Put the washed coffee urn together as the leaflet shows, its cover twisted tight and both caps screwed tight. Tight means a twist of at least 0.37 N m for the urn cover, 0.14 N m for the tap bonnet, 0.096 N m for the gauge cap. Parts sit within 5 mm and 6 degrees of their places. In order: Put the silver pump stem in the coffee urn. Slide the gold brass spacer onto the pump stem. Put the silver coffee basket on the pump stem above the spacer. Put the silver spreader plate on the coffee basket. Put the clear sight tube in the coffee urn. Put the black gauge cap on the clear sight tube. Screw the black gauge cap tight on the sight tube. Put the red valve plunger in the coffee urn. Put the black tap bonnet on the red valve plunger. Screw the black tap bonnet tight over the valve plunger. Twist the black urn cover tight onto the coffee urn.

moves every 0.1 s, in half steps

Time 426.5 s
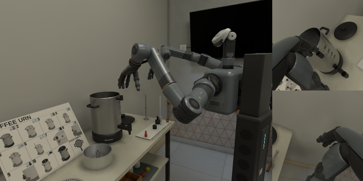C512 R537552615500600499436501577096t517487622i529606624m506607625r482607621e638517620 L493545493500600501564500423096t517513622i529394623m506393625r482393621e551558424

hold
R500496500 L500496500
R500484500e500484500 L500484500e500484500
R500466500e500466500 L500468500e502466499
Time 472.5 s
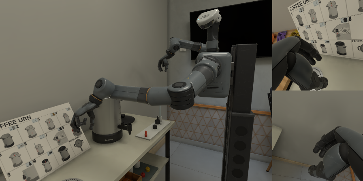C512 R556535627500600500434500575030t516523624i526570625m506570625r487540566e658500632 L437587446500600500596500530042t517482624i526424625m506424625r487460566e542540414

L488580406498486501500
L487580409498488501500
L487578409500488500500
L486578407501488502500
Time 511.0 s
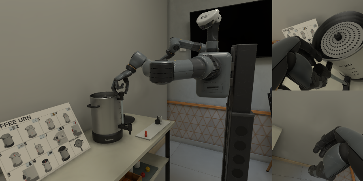C512 R556535627500600500434500575030t516523624i526570625m506570625r487540566e658500632 L477555510499600500597500522036t517480623i526427625m506427624r487460566e526518427

hold
L500500500499498498500t500499500i500501500m500501500
Lt500495500i500505500m500504500
hold
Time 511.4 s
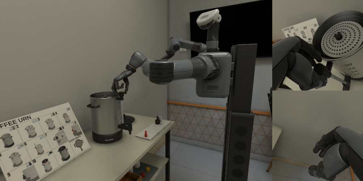C512 R556535627500600500434500575030t516523624i526570625m506570625r487540566e658500632 L477555510500600500597500523032t517477623i526430625m506429624r487460566e526518428

L500500500t500496500i500505500m500504500
Lt500501500i500505500m500504500
L500500500500498500500i500505500m500504500
Li500505500m500504500
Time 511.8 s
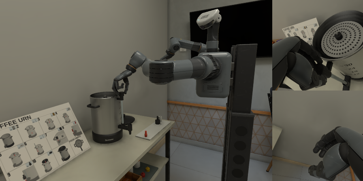C512 R556535627500600500434500575030t516523624i526570625m506570625r487540566e658500632 L477555510500600500597500524026t517477624i525435625m506434624r487460566e525519428

L500500500500502500500i500500499m500504500
L500500500500514500500i500499500m500504500
L503500501500530500500m500504500
L503500501500556500500t500497500i500501500m500500499
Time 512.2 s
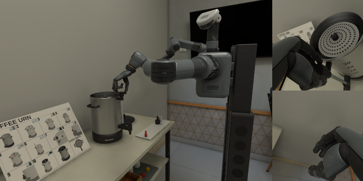C512 R556535627500600500434500575030t516523624i526570625m506570625r487540566e658500632 L477555510500600499600500507025t517477624i525434625m506437625r487460566e527518426

L501502502502580499500t500494499i500503499m500501499r500500498e548472446
L501502502502592499500t500494499r500500497
L503500501502596499500t500494499m500502500
L501500502502598499500i500503499m500503499r500500497
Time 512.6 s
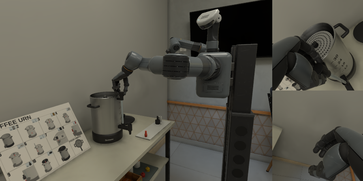C512 R556535627500600500434500575030t516523624i526570625m506570625r487540566e658501632 L477555510500600499581499441023t517474623i525435624m506437624r487460564e537512415

L501500502502596499500t501494499i500504499m500504499r500500497
L501500502502596499500
L501500502500596500500r500500497
L503500501500598500500t500493499
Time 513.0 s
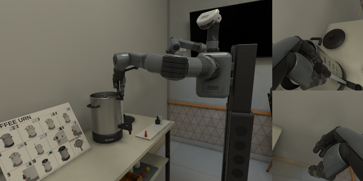C512 R556535627500600500434500575030t516523624i526570625m506570625r487540566e658501632 L477555510500600499522499402022t517475623i525435624m506437624r487460560e536513416

L503500501500598500500r500499497
L503500501500600500500
L503500501500602500500e445528570
L503500501499598498500r500499499
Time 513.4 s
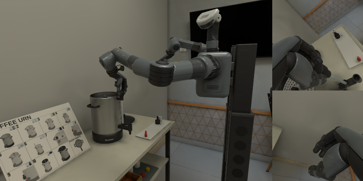C512 R556535627500600500434500575030t516523624i526570625m506570625r487540566e658500632 L477555510500600501449500414022t517475624i525436624m506437624r487459558e525520428

L502500499499592498500
L502498499497572499500
L502498499498548501500
L502498499498524501500
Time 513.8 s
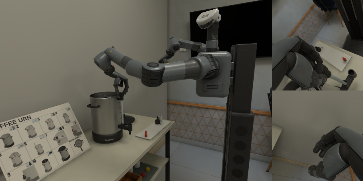C512 R556535627500600500434500575030t516523624i526570625m506570625r487540566e658500632 L478555510501600501416501446022t517475624i525436624m506438624r487458557e518523441

L502498499498508501500
Lt500494499i500502500m500502499r500499499
Lt500495499r500499500
Lr500500501
Lm500502499
hold
L503498498
hold
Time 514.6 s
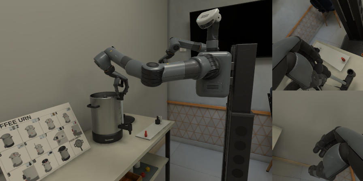C512 R556535627500600500434500575030t516523624i526570625m506570625r487540566e658500632 L478555510500600500415500448023t517475624i525436625m506437624r487458558e518522442

hold
hold
L502498499500502500500t500498500i500501500m500501500
Lt500501500i500499500m500499500
L502498499500500500500t500501500
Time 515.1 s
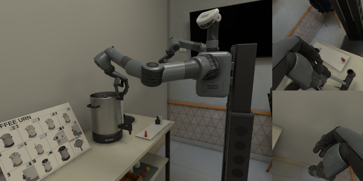C512 R556535627500600500434500575030t516523624i526570625m506570625r487540566e658500632 L478555510500600500414500448025t516476624i525435625m506436624r487458558e518523442

L502498499500488500500t500502500i500498500m500498500
L502500499500470500500t500502500i500497500m500497500e512492471
L502500499500444500500t500504500i501494500m500495500
L500500500500420500500i501493500m500492500r500501504
